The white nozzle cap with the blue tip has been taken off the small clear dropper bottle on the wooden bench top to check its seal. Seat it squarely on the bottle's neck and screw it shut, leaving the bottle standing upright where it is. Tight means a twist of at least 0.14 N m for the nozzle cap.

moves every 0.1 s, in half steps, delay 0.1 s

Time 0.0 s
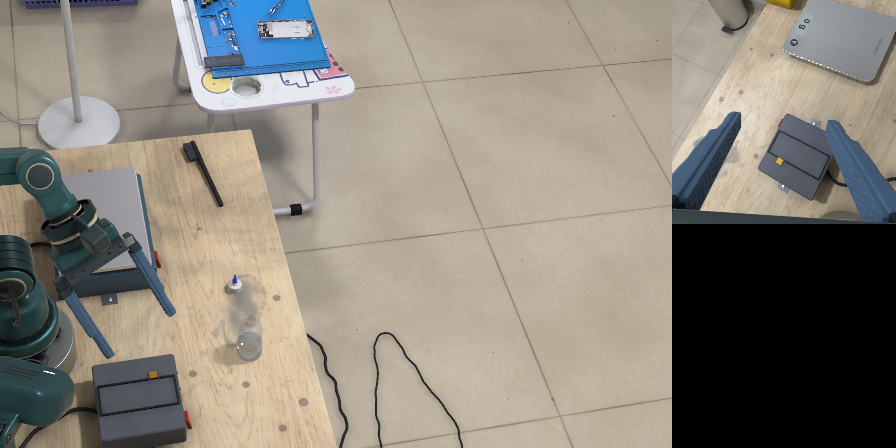C549 R468792455549579464422522442080

hold
R506504513501496506500
R515512536502490516500
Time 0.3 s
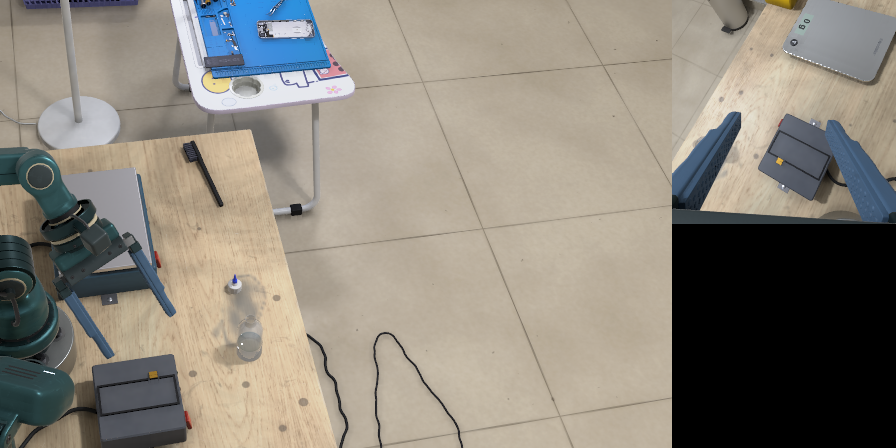C549 R468792455549579464422522442080

R529520566504484524500
R541530591505480529500
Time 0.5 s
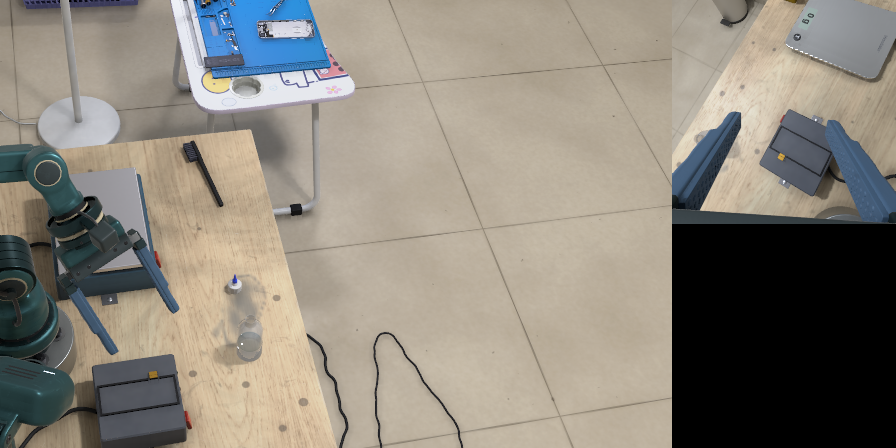C549 R469793458546582466423519439080

R548536607506478528500
R552542615508478529496
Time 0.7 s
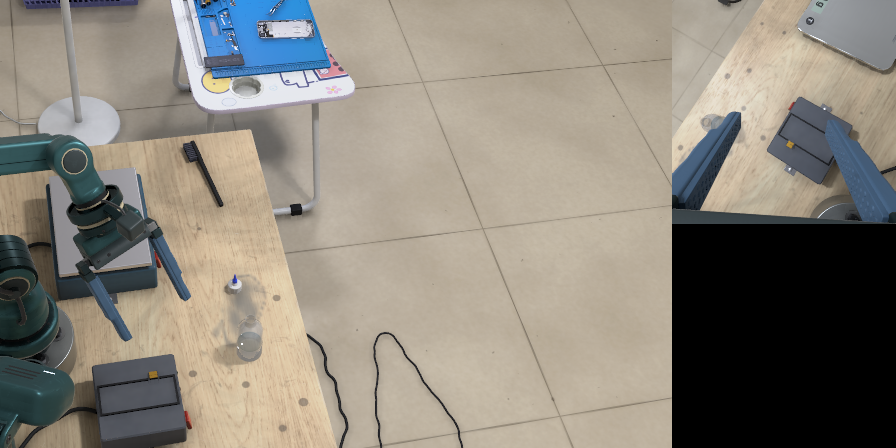C549 R473795466541586470425513435080

R551546616509478527500
R551550616509478527492
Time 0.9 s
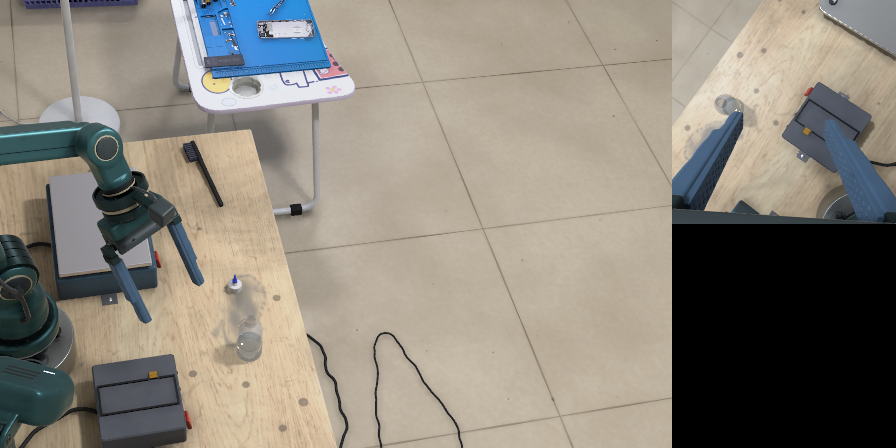C549 R477799475535590473428508431076

R551552614510476525500
R552556612511476526491
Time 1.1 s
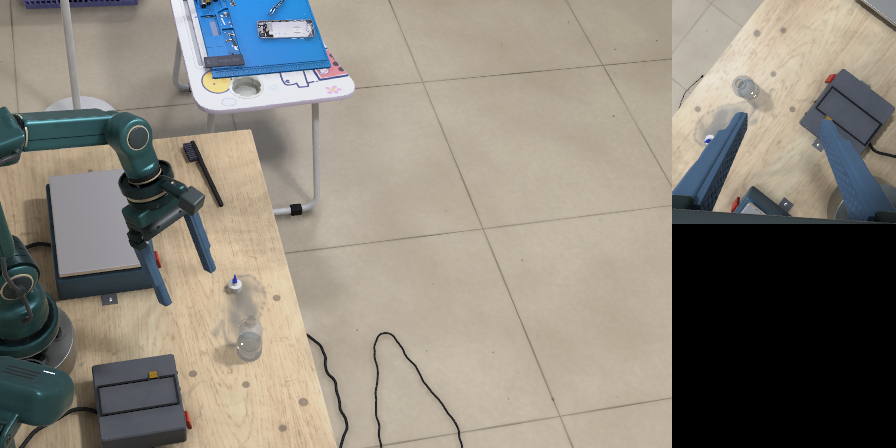C549 R481803485529593477432503427068

R551562609513476525500
R548568607513476525491
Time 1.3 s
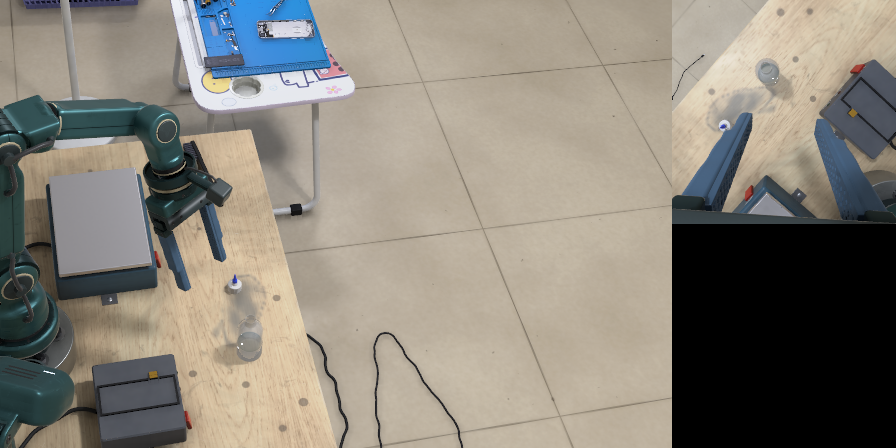C549 R485808494523595482437500422059

R544576602514476523500
R541586595516476522494
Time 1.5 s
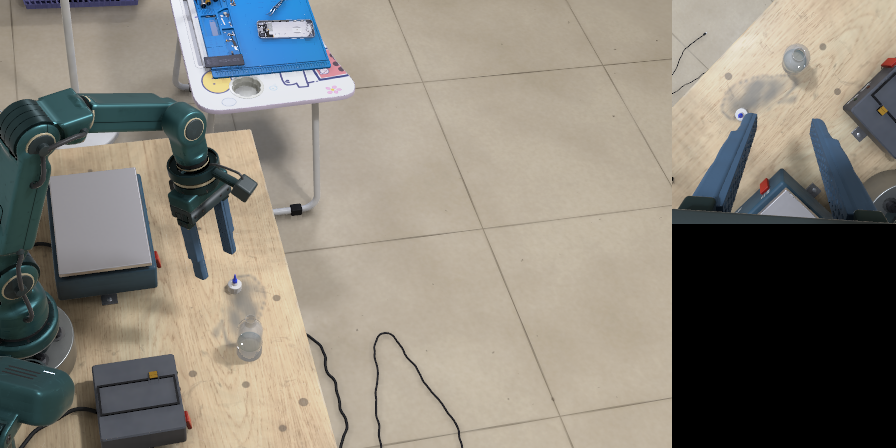C549 R489813503517597486442498418050

R534586577516476522500
R522578555518476521500
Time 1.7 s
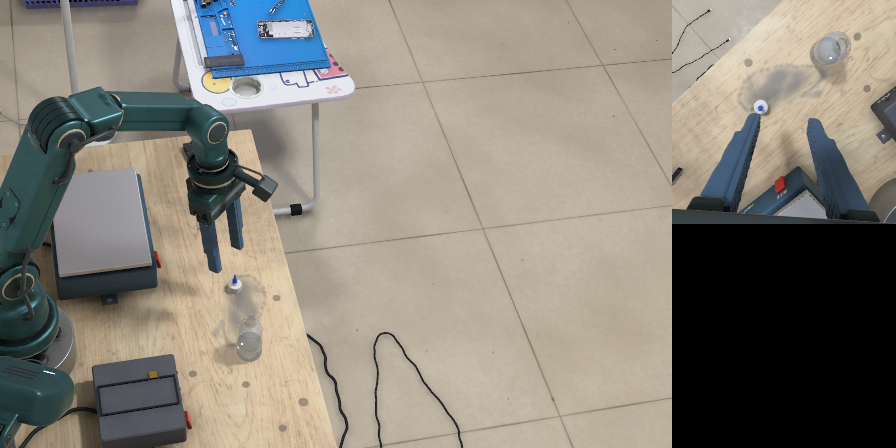C549 R492821511511599491448498415044

R513560532514478519500
R506542516513482513500
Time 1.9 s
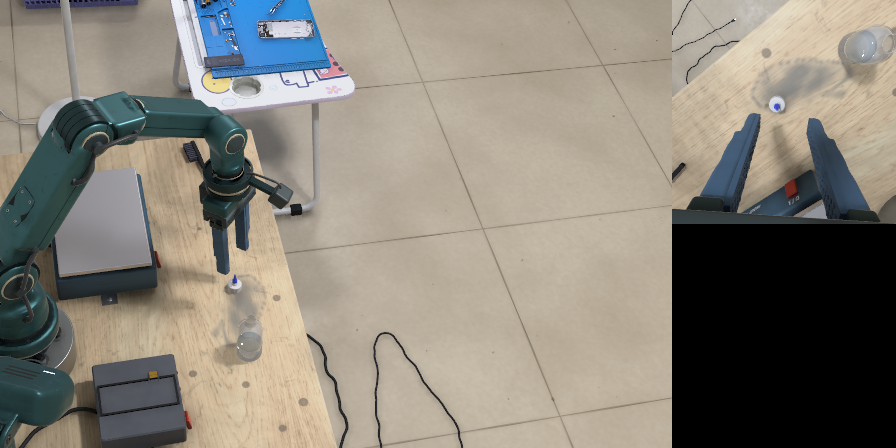C549 R494827515505600495454498411044

R503524507
R501512503505494503500
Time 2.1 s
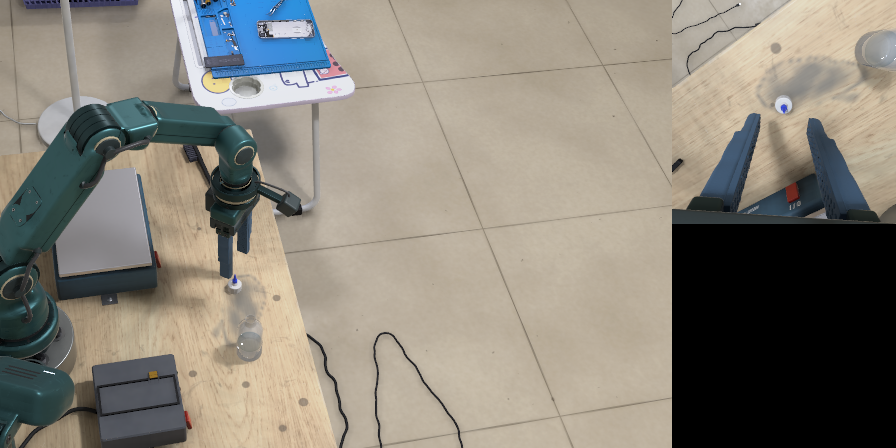C549 R495831516501600499459499409044

R500504500502498501500
hold
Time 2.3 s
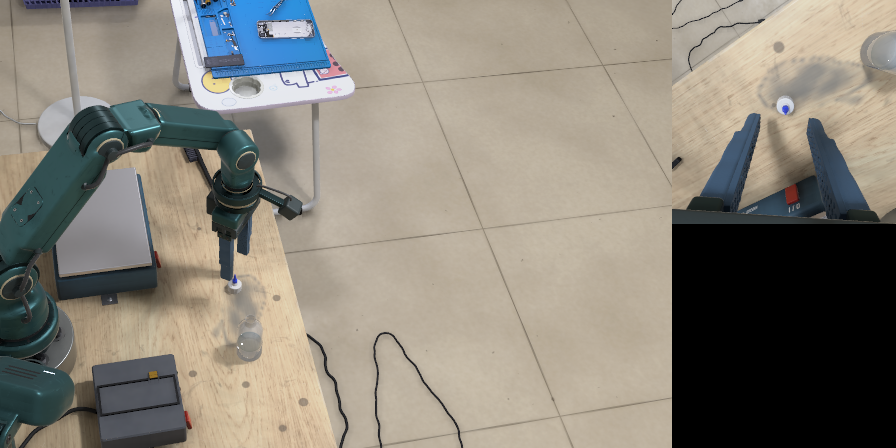C549 R495831517500600500460500408044

hold
R500526500
R501554498
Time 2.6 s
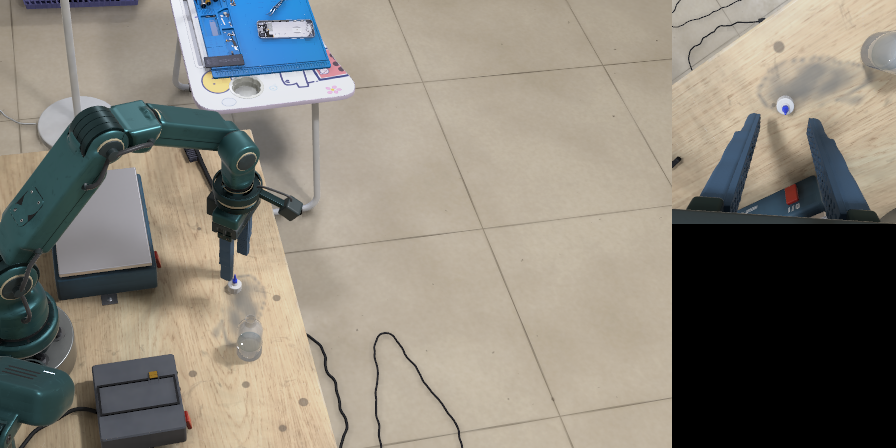C549 R495831517500600500460500408044

R499570497
R501566498
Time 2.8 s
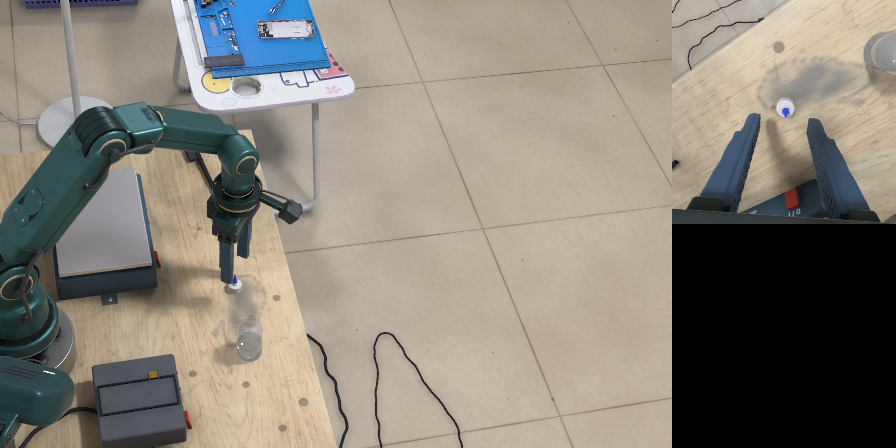C549 R495835517500600500460500408044

R500548500
R500532500
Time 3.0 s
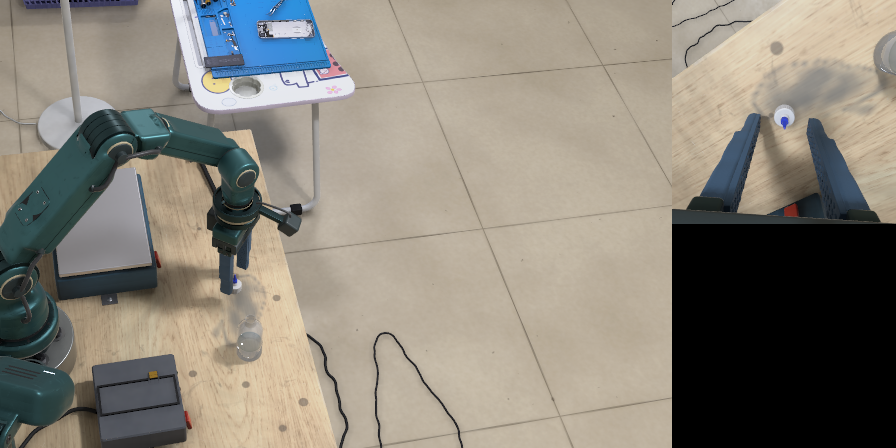C549 R495841516500600500460500408044

R500516500
hold
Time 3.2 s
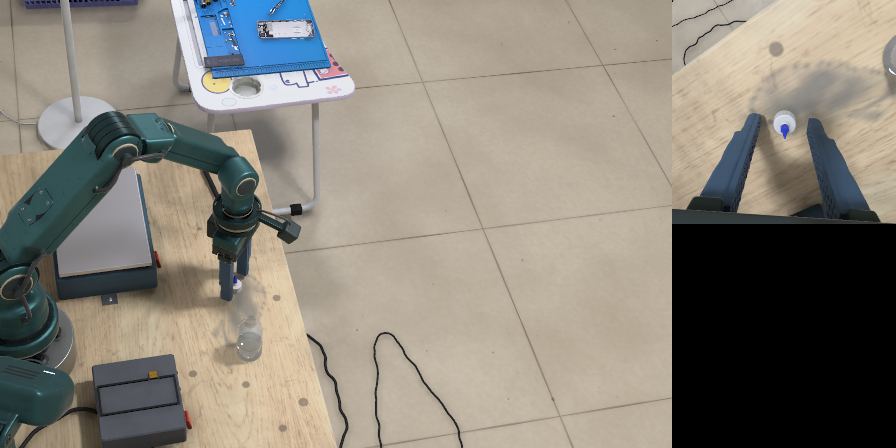C549 R495844516500600500460500408044

hold
hold
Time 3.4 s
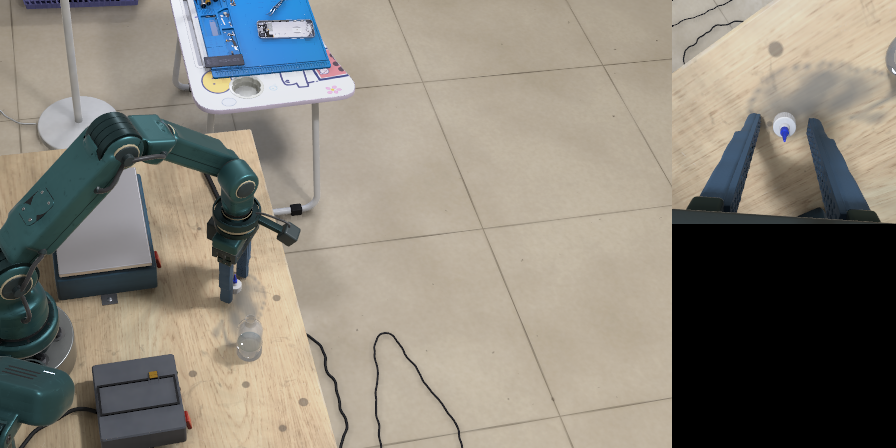C549 R495845516500600500460500408044

R500500500500500500460
R500500500500500500460
